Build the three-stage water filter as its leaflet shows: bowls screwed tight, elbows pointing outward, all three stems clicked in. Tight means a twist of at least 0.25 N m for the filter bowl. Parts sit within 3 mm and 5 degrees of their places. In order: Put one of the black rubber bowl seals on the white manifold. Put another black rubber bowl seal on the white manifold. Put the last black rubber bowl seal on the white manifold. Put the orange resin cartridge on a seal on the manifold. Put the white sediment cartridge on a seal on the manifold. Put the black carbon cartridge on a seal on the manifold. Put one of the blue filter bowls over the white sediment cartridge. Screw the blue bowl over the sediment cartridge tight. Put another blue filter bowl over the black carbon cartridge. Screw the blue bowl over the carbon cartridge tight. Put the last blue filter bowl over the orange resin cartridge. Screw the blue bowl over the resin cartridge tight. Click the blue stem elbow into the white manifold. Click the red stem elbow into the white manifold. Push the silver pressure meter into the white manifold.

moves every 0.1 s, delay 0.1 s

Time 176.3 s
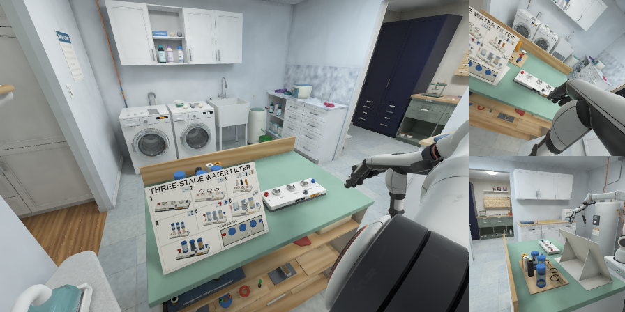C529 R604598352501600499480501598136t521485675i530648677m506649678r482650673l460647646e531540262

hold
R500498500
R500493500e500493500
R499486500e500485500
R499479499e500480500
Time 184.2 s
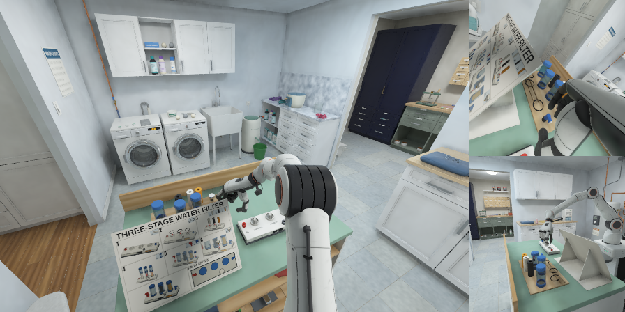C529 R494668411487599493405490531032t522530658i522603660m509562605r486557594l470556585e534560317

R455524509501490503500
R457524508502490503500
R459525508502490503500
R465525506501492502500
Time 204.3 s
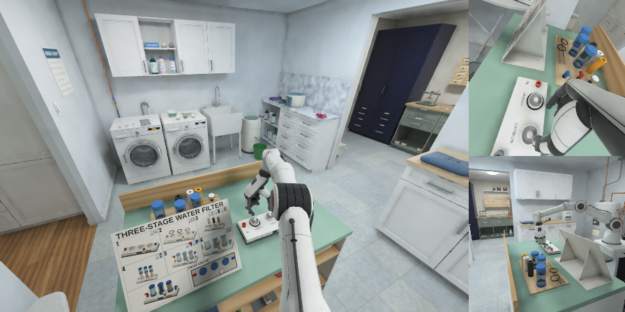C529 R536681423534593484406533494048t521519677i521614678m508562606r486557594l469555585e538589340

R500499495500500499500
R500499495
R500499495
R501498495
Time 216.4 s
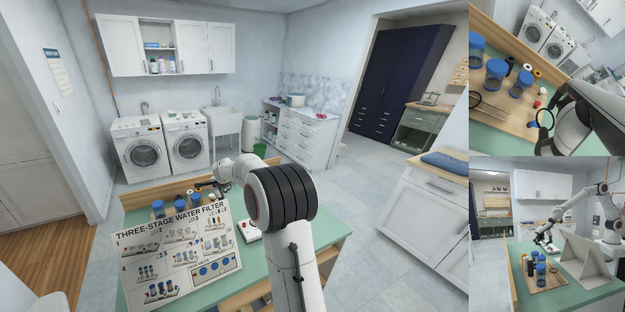C529 R484665423508600497472505596029t523532657i524601657m509563591r486559582l469558574e519553305

R551508495501497501500
R551510493501497501500
R552510493501497500500
R551510494500497500500
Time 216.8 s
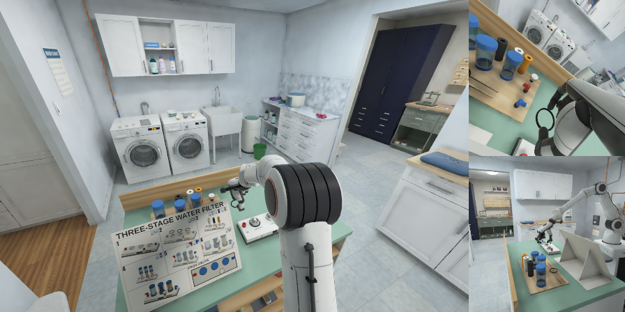C529 R506669422506600500466502594029t523532657i524601657m509563591r486559582l469558574e528552304

R550511494500496500500
R550513495500495501500
R550514496501495501500
R547516498501496500500
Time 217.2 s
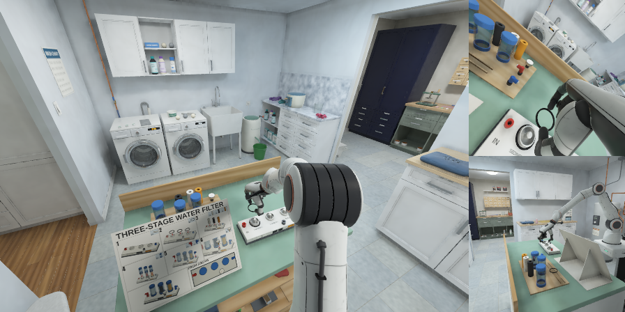C529 R528674420505600501460501592029t523532657i524601657m509563591r486559582l469558574e536552306

R542519498501496500500
R530520498
R518518498500499500500
R508511499
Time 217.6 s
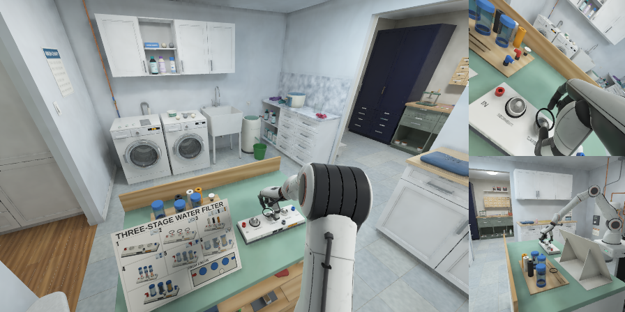C529 R546684419503600502455500589029t523532657i524601657m509563591r486559582l469558574e544557312

hold
hold
hold
hold
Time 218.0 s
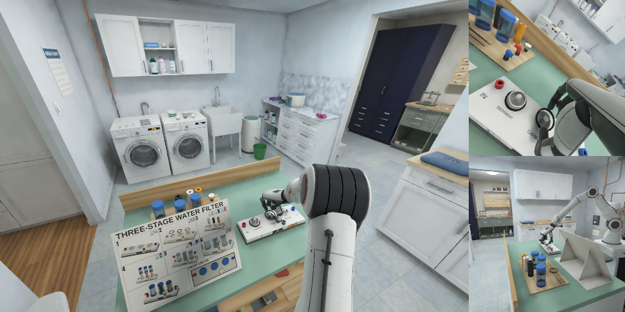C529 R547686419504600502455500589029t523532657i524601657m509563591r486559582l469558574e545558312

R500499499501499500500
hold
R500499499500500500500
hold
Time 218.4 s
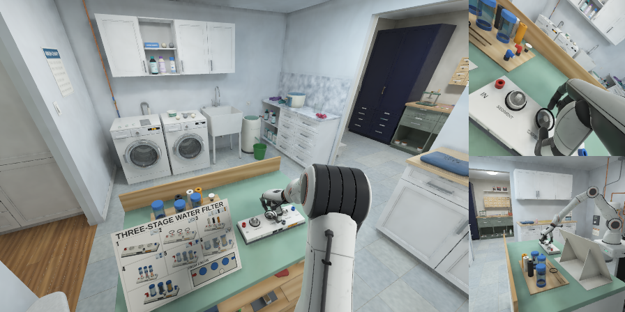C529 R547686419504600503454499589029t523532657i524601657m509563591r486559582l469558574e545558312

hold
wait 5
R499499498
hold
hold
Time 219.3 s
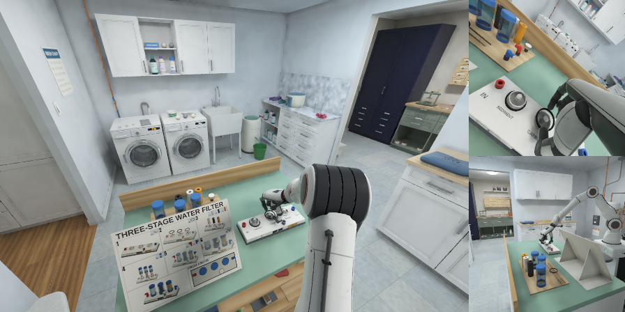C529 R547686419504600502455500589029t523532657i524601657m509563591r486559582l469558574e545558312

hold
hold
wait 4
R500500500499500501500
R500500500498500502500
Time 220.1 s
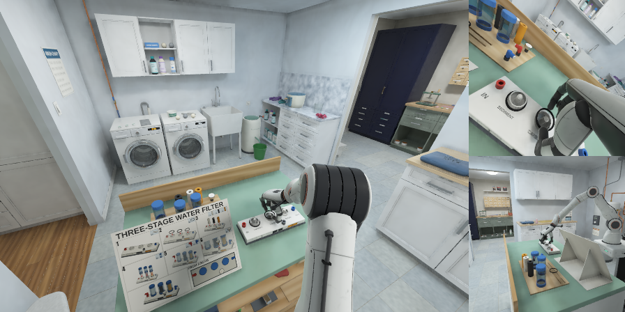C529 R547686419503600502455500589029t523532657i524601657m509563591r486559582l469558574e545558312

R501500499497500503500
R501499498497500503500
R502499499498500503500
hold
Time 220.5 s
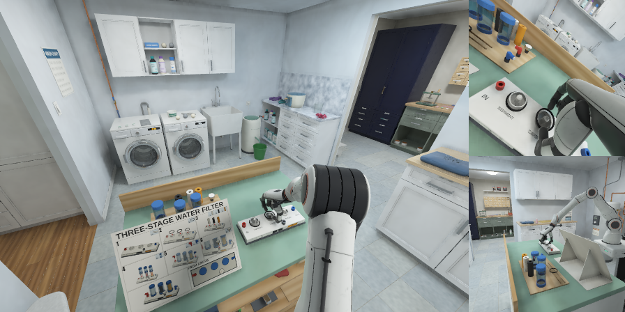C529 R547686419499600498454501589029t523532657i524601657m509563591r486559582l469558574e546559313

R500500499
R499500499
R499501499
R500502499
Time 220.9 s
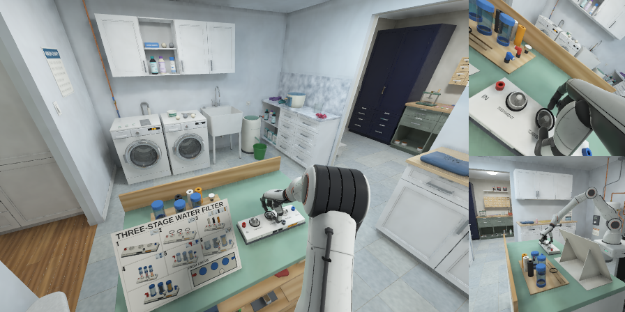C529 R547686419498600498454501589029t523532657i524601657m509563591r486559582l469558574e546559314

R500502499
R500502499
R500502499
R500503499
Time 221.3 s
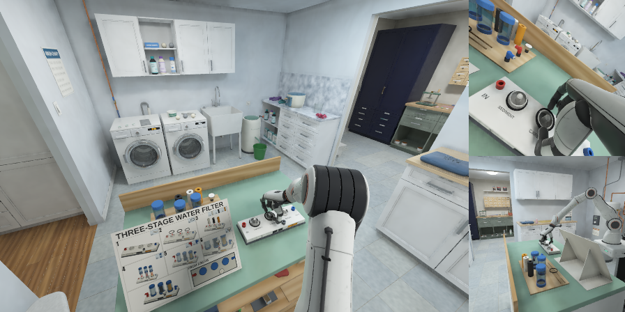C529 R547688419498600497455501589029t523532657i524601657m509563591r486559582l469558574e546560315

R500503499
R500503499
R500502499
hold
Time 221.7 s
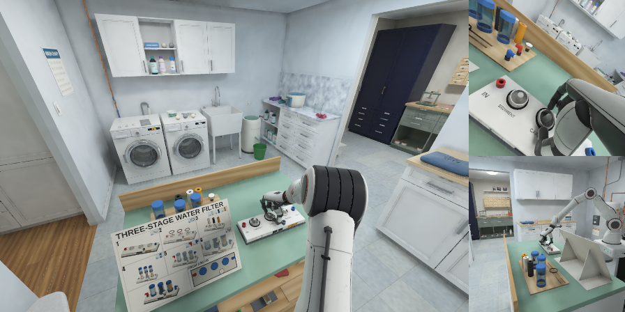C529 R547689419498600498454501589029t523532657i524601657m509563591r486559582l469558574e547561315

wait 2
R500498499t500502499i500499499
R500497499t499500500i500499500
Rt500499501i500501502
R499498499t499499501i500501503
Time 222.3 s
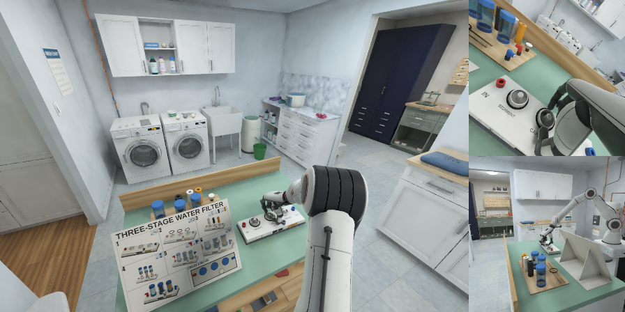C529 R547689419498600498455501589029t522532657i524601657m509563591r486559582l469558574e547561315

Rt500499502m500500502r500500501l500500501
Rt500499501i499501501m500499507r500499503l501497504
Rt500499501m500500509l501497505
Ri499501500m500500509r500496505l500499503
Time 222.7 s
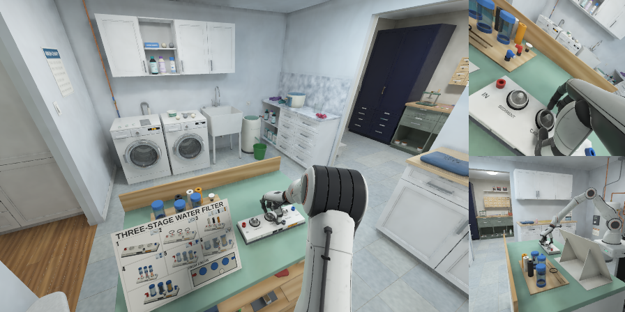C529 R547689419498600498455501589030t522531659i523602660m509562594r486559584l469558576e547560315

Rm500500507r500497505l500500502
Rl501500502
R500497500m500500503r500500503l501500502
R496488501500502500500r500501502l501500502
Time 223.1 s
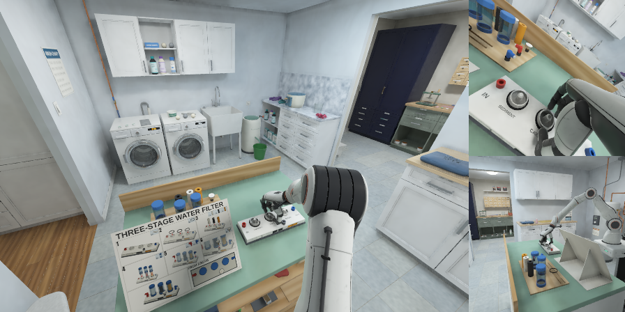C529 R547689419498600498454501589031t522530659i522603660m509562604r486555589l469556580e547560315

R489477503500505499500r500501502l500500503
R479469507500510499500r500501502
R471468510500513499500r500501502l500500502
R470472510500514499500l501500502
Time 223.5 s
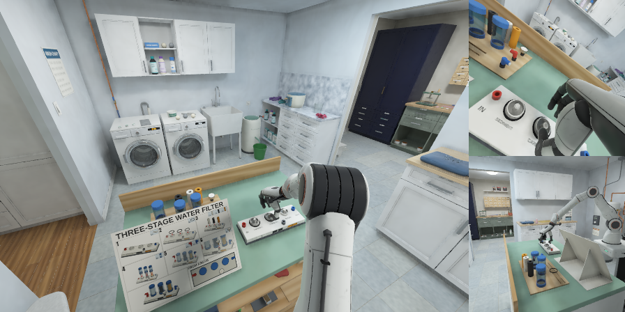C529 R543681421498600498462502593031t522530659i522603660m509562605r486556592l469556583e543557311

R473478509500513499500
R474481508500512499500
R474482507500512499500
R475483507500512500500
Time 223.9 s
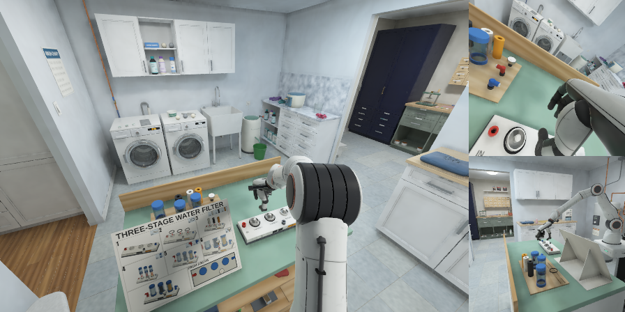C529 R529670426499600497484502599031t522530659i522603660m509562605r486557594l470556585e534553306

R475485506500512500500
R474486506500512499500
R473486505501512499500
R471488502500514499500
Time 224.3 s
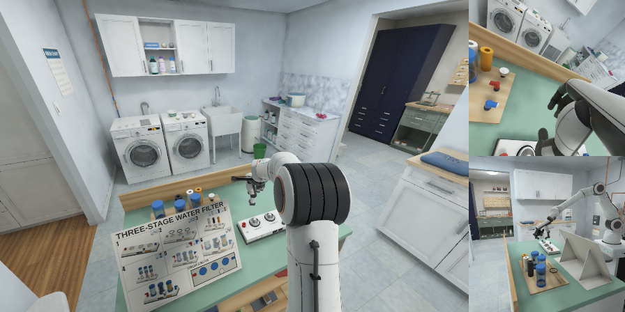C529 R520664429499600498500502600031t522530659i522603660m509562605r486557594l470556585e530552305

R466490500500515499500
R461497495500516499500
R457505488500517499500
R454511483500517499500
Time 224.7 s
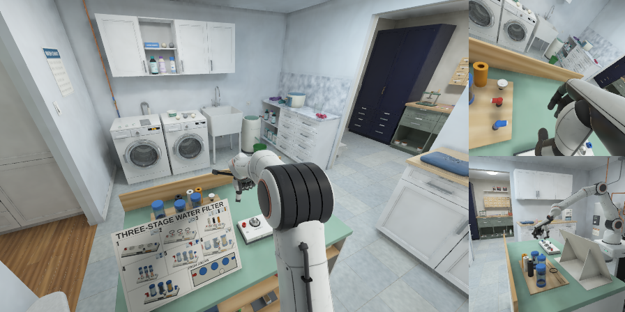C529 R505660429500600498522502598031t522530659i522603660m509562605r486557594l470556585e523553305

R453514481500517498500
R455514481499517498500
R455514481499517499500
R455514481499517500500
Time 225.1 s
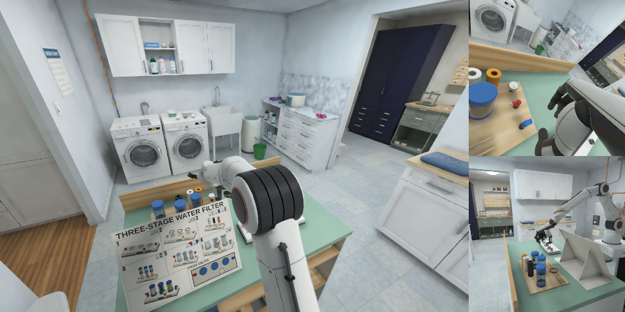C529 R483666422501600499550500587031t522530659i522603660m509562605r486557594l470556585e509557307

R454515481499517500500
R456516481498516499500
R455517480498517499500
R456517481499517499500
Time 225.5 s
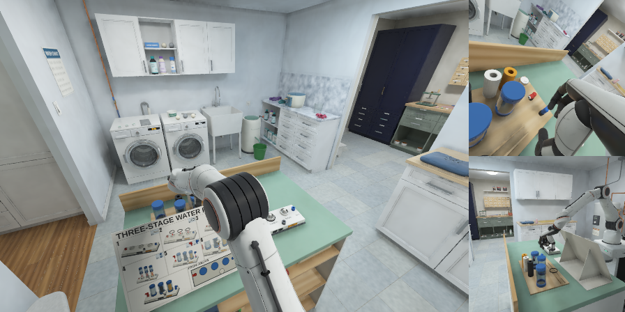C529 R465672415501600499568500573031t522530659i522603660m509562605r486557594l470556585e498563310

R455518481499517500500
R457519481499516500500
R460520483498515500500
R468520486498512500500
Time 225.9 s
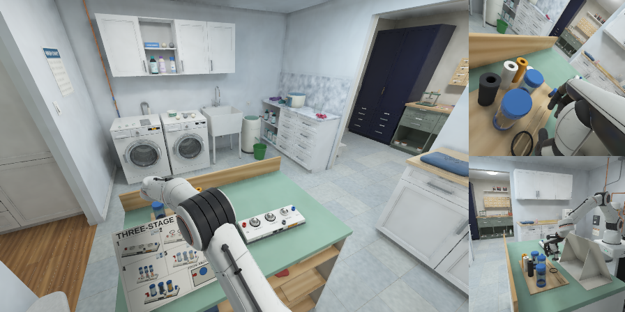C529 R446679408502600499585498553031t522530659i522603660m509562605r486557594l470556585e484577315

R479520490499508501500
R489514494499504501500
R497505497
hold
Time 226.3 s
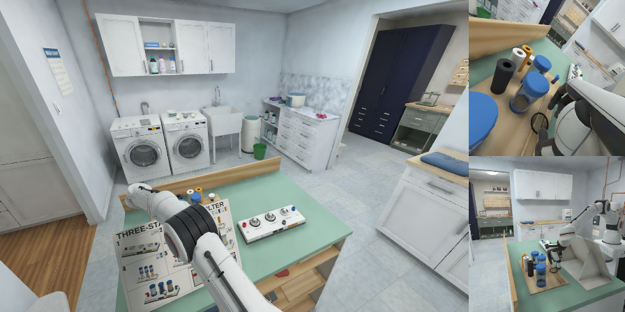C529 R435687403503600498591498541032t522530659i522603660m509562605r486557594l470556585e475590317

hold
hold
hold
hold
R502499499
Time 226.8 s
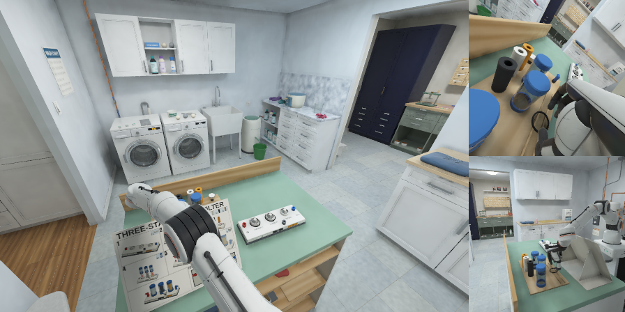C529 R435687403502600497591499541031t522530659i522603660m509562605r486557594l470556585e476590317

hold
hold
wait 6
R502507499501500501500
R503514499502501501500
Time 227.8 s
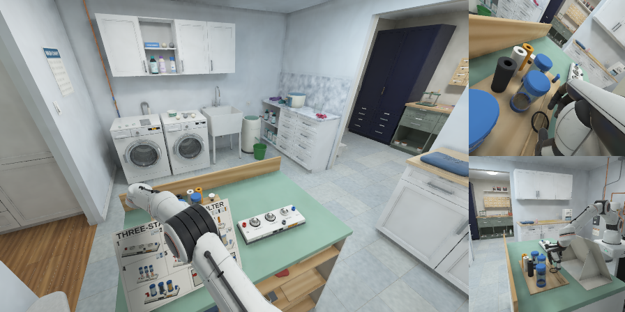C529 R436687403502600497591499542031t522530659i522603660m509562605r486557594l470556585e476590317

R503512499
R501506499
R501504499
R501504499
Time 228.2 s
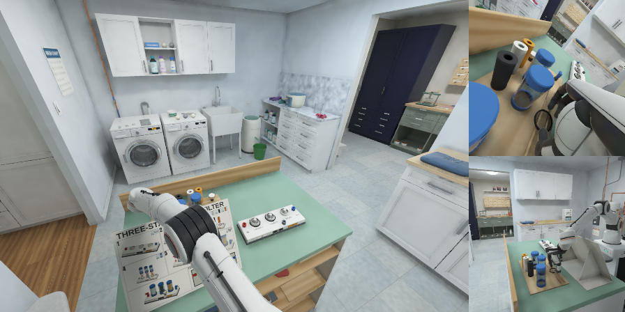C529 R436692403501600499591499541032t522530659i522603660m509562605r486557594l470556585e475591318

hold
R501500499t501503495i501497496
R501500499t501505495i501495496
R501502499
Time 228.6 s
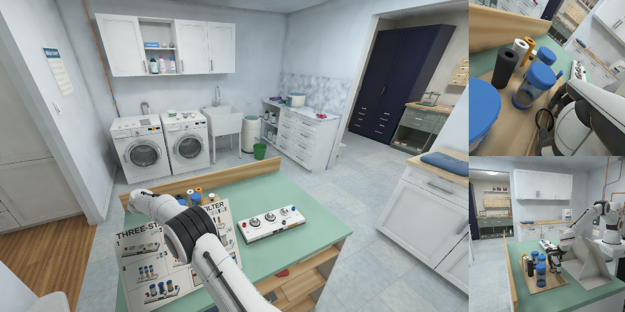C529 R436693403501600499591499541030t523531658i523602659m509562605r486557594l470556585e475591318

Rt500499502i500501500
Rt499501502i500498500m500500498r500500498l500500498
Rt500503501i501496499m500499495r500500496l500500496
Rt500503499r500500496l501500496
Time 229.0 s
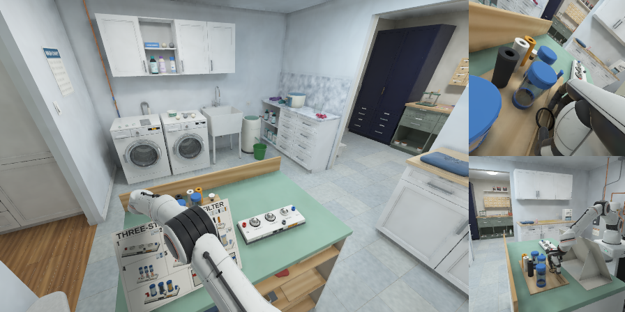C529 R436694403501600499591499541029t523532657i523601657m509562604r486557593l470556584e475592318

Rm500500495r500500496l501501496
Rm500500495r500500496l501501496
Rr500501496
Rm500500496r500501496l500501497
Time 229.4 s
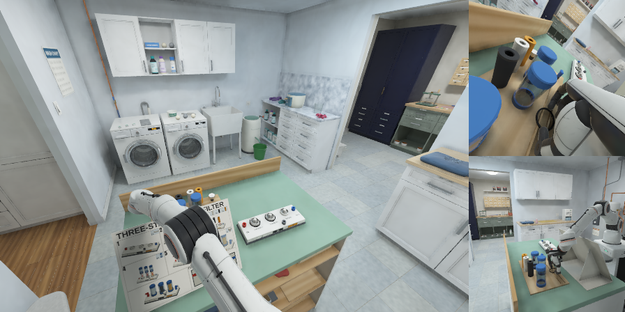C529 R436694403501600499591499541028t523532656i524601657m509562598r486557588l470557579e475592318

R503498500500499500500m500500496r500501497l500501497
R509490503500496500500
R517480508500493500500i500497499m500501497r499502498l500501498
R527473514500489501500
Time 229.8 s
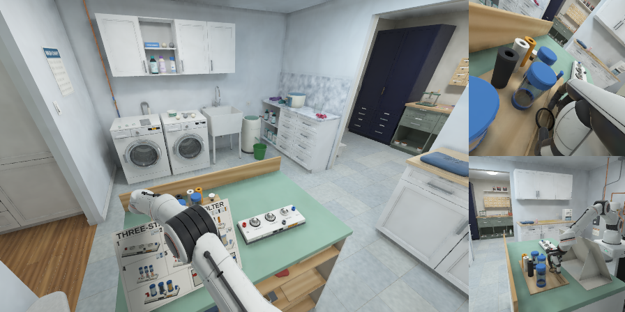C529 R438692404502600499590499545028t523532656i524601657m509562593r486558583l470558575e478587317

R536473518500486501500
R540474520500484500500m500501500r500501499
R542475521501483500500
R543476521501483500500
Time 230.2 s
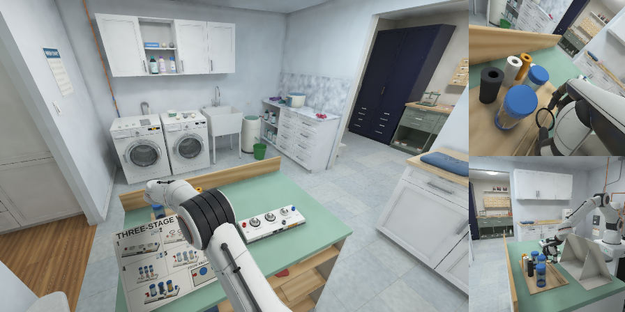C529 R451682411501600498580500560029t523532656i523601657m509563591r486559582l469559574e487575315

R545477521501483500500
R545478521501483500500
R545479521501483500500
R544480519501483500500
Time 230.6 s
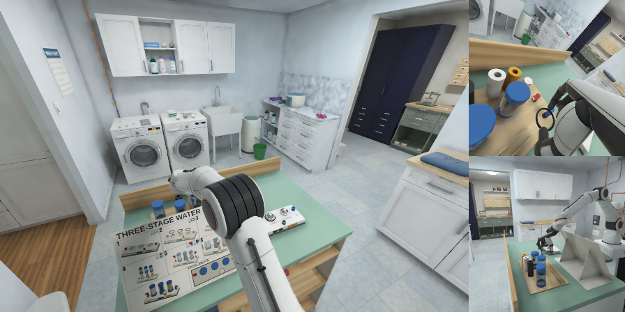C529 R470673421502600499561500579029t523532656i523601657m509563592r486560582l469559574e501564312

R546480519501483500500
R547481519501483500500
R547483518501483500500
R548485516501483501500
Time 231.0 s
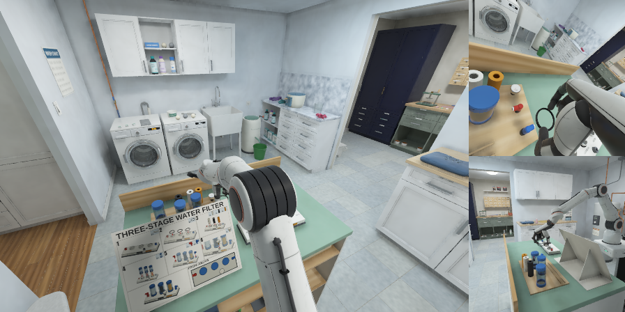C529 R491664430502600499535500594029t523532656i523601657m509563592r486560582l469559574e516556309

R549486515502484501500
R548490511502486500500
R545493508501487500500
R545498505500488501500
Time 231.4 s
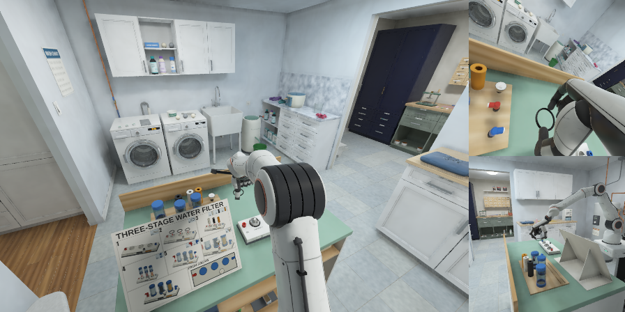C529 R509660435502600500514500599029t523532656i523601657m509563592r486560582l469559574e524554308

R547503501501489501500
R549508499501490500500
R550511498501491500500
R548514497500491501500
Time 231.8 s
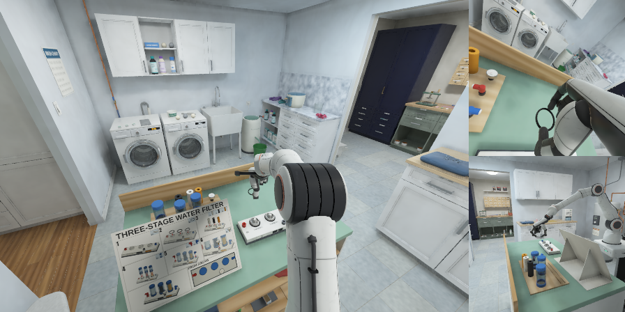C529 R529661436502600501496499600029t523532656i523601657m509563592r486560582l469559574e532554309

R547515495500490500500
R543515494500489500500
R540517491501488500500
R538519489501486500500
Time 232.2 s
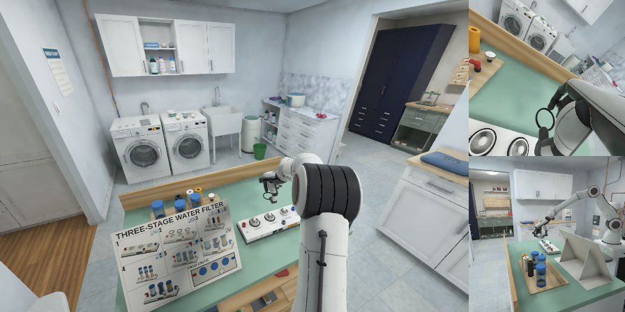C529 R549668435502600500481500598029t523532656i523601657m509563592r486560582l469559574e542557312

R536523486500485500500
R534526486500485500500
R526527489500489500500
R514524493500493500500
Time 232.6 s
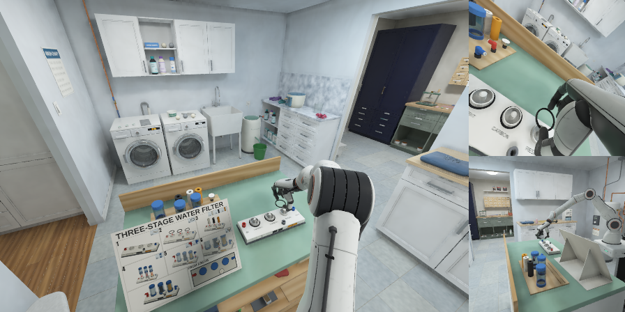C529 R565678429502600501460499592029t523532656i523601657m509563592r486560582l469559574e551562316

R505515496
hold
hold
hold
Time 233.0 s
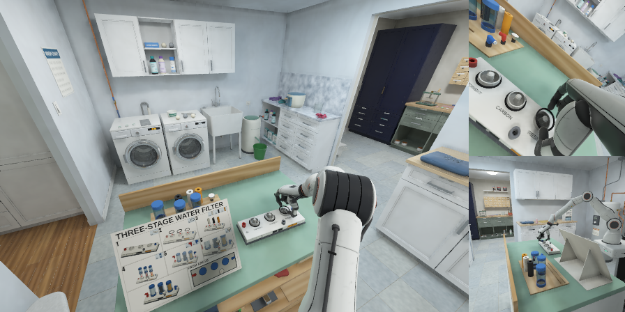C529 R569685428501600501454499589029t523532656i523601657m509563592r486560582l469559574e555566319

hold
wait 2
R498499499t501504499
hold
hold
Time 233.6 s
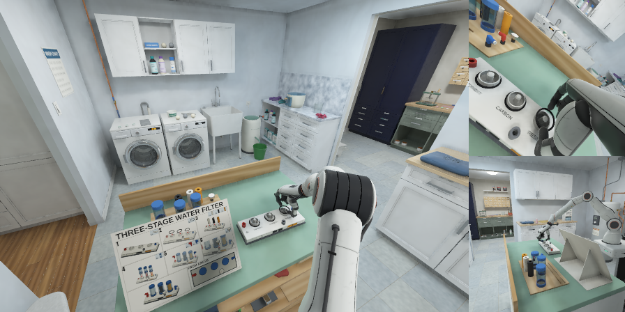C529 R568685428502600501454500589029t523532656i523601657m509563592r486560582l469559574e555566319

hold
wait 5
R500499498499500501500
R501499498498500502500
R501500499498500503500
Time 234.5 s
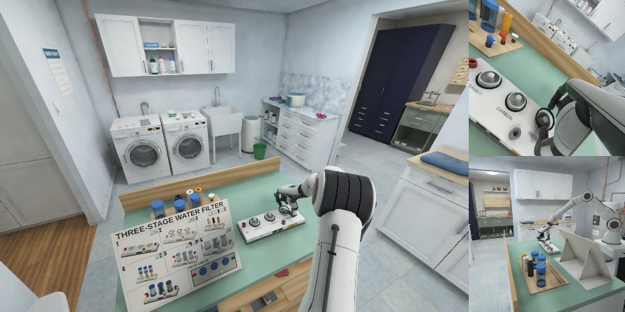C529 R568685428501600500454500589029t524532656i523601657m509563592r486560582l469559574e555566319

R501500499498500503500
R501500498498500502500
R500500499
R499501499
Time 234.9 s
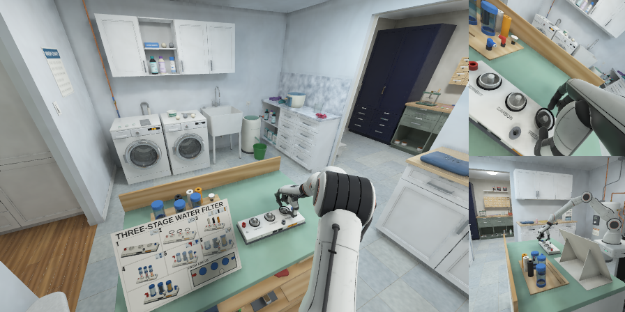C529 R569685427497600497454501589029t524532656i523601657m509563592r486560582l469559574e556568320

R499501499
R499501499
R499502499
R500502499
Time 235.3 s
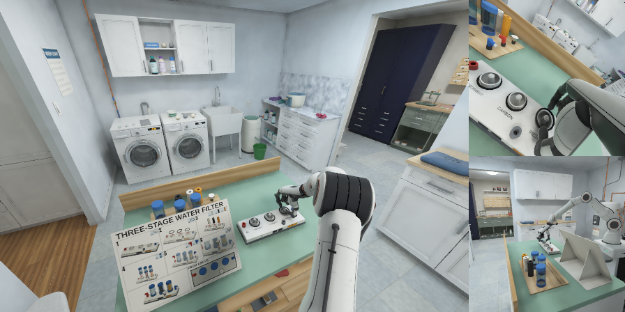C529 R568686427497600497454501589029t524532656i523601657m509563592r486560582l469559574e556568321

R500502498
R500503499
R500503499
R500503499
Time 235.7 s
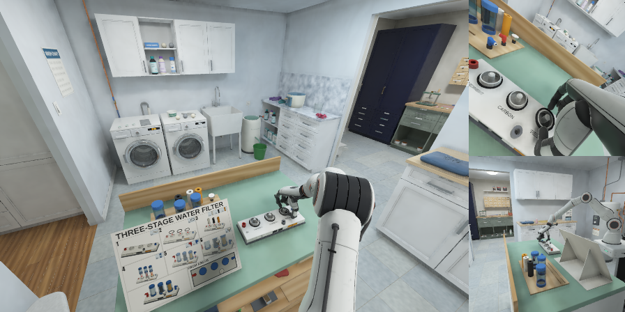C529 R568688427497600497454501589029t524532656i523601657m509563592r486560582l469559574e557569321

R500502499
R499502499
hold
hold
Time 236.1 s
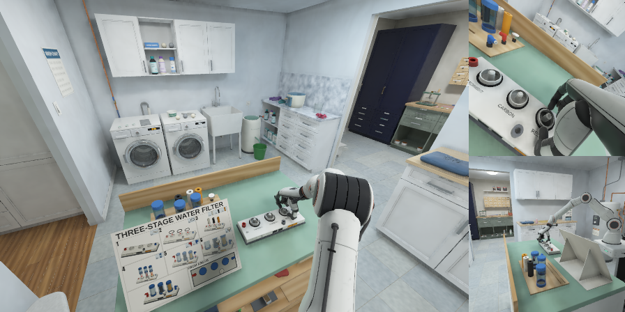C529 R568689427497600497454501589029t524532656i523601657m509563592r486560582l469559574e557570322

hold
R500498499t500502500i500499500
R500497499t500501500i500499500
R500497499t500499501i500501502
R500497499t498498503i500501503
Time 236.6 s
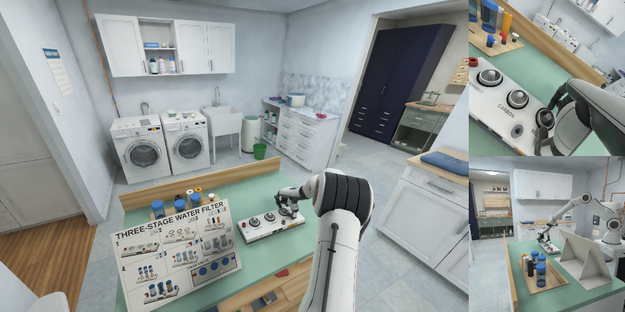C529 R568689427497600497454501589029t524532657i523601657m509563592r486560582l469559574e557569321

Rt499498503i499502503m500500501r500500501l500500501
Rt499499501m500499507r500500504l500498505
Rm500500508r500499505l500499505
Rm500500508r500499505l500500504
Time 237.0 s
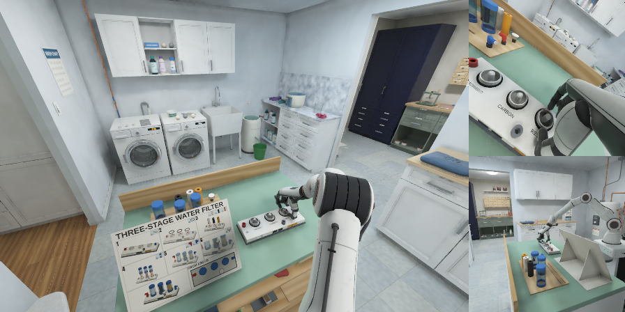C529 R568689427497600497454501589031t522530659i522603660m509563598r486559586l469557578e557569321

Rm500499507r500500505l501498505
Rr500500503
R499497499r500500503l501498504
R499487499m500500501r500499502
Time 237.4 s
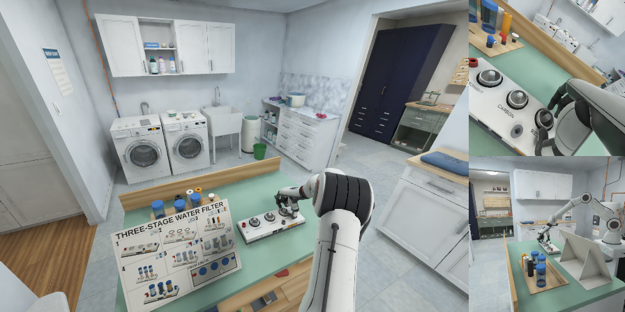C529 R568689427497600497454501589031t522530659i522603660m509562604r486559590l470555583e557569321

R499476499r500499502
R500472498r500499502
R500476498
R500486499
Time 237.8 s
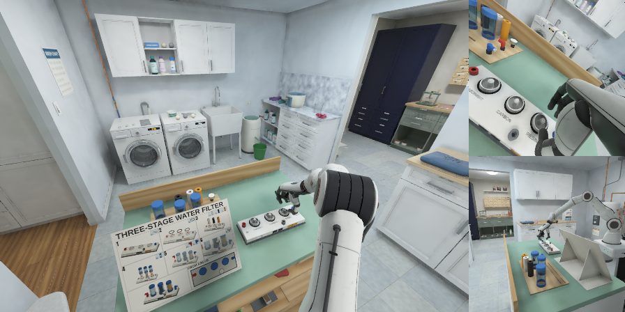C529 R568680427497600498455501589031t522530659i522603660m509562605r486558593l470555584e555566319

hold
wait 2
Ri500501500
Rt501496504i500505505m499500506
Rt501484514i502520516m498504529
